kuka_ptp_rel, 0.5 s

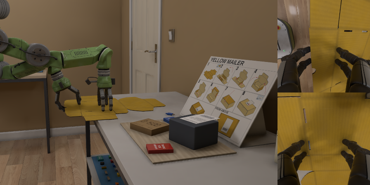R joints -15 18 39 38 39 -116 -36, 584 -66 796, 1 0 -100, 1 100 0, 101, tips 18 -59 146, 18 58 146, -18 58 147, -18 -59 146. L joints -31 -21 28 101 24 -109 -116, 426 44 785, 38 0 -93, 93 -1 38, 66, tips 18 41 147, 18 -41 147, -18 -41 146, -18 41 147. Torso joints 688. Base. Camera 351 -1450 1123, 28 94 -18, 96 -28 0

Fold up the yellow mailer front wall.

R: PTP_REL {A1 0.02, A2 -0.04, A3 0.06, A4 0.03, A5 0.04, A6 -0.06, A7 0.02}
R: GRIP(99.1)
R: SET_thumb({thumb_x 0.1, thumb_y 1.2, thumb_z 0.0})
L: PTP_REL {A1 2.20, A2 3.10, A3 5.49, A4 -1.45, A5 5.83, A6 -9.74, A7 1.88}
L: GRIP(54.8)
